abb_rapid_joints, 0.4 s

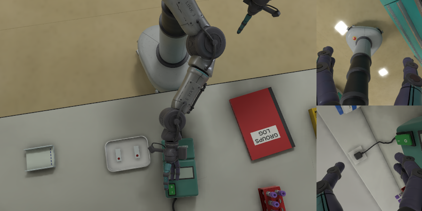R joints 60 4 -85 77 7 30 -55, 361 -574 127, 54 -78 -32, 11 44 -89, 63, tips 0 -38 96, 8 37 97, -8 37 97. L joints 104 1 66 99 101 64 2, 273 -37 134, 0 0 -100, 0 -100 0, 83, tips 0 50 96, 8 -49 97, -8 -49 97. Torso joints 388. Camera 318 -569 938, -13 18 -98, 81 59 0
T_ROB_R: MoveAbsJ [60.0,4.2,-85.0,76.6,6.6,30.0,-54.9], vmax, fine, tool0;
T_ROB_R: g_MoveTo 63.1;
T_ROB_R: Set_thumb [0.0,-37.9,96.2];
T_ROB_R: Set_index [7.6,36.5,97.1];
T_ROB_R: Set_middle [-7.6,36.5,96.6];
T_ROB_L: MoveAbsJ [104.0,1.3,65.5,99.1,101.3,64.5,2.3], vmax, fine, tool0;
T_ROB_L: g_MoveTo 83.2;
T_ROB_L: Set_thumb [0.0,50.0,96.0];
T_ROB_L: Set_index [7.6,-49.3,96.7];
T_ROB_L: Set_middle [-7.6,-49.3,96.7];
Set_torso [387.5];

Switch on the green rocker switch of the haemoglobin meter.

T_ROB_R: MoveAbsJ [59.1,7.1,-85.9,70.9,7.9,27.5,-55.6], vmax, fine, tool0;
T_ROB_R: g_MoveTo 63.5;
T_ROB_R: Set_thumb [0.0,-38.7,96.2];
T_ROB_R: Set_index [7.6,36.8,97.0];
T_ROB_R: Set_middle [-7.6,36.6,96.6];
